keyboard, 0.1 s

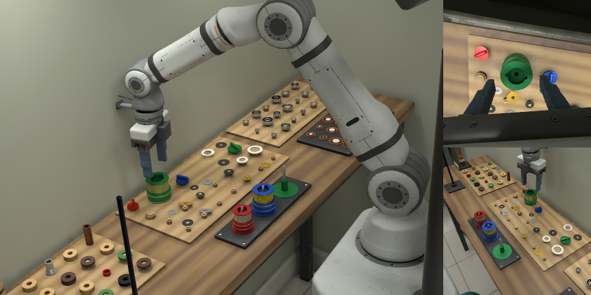R -219 893 1486, 0 100 0, 38 0 93, 66. Camera 994, -3 50 87, 100 7 0

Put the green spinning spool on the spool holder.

-
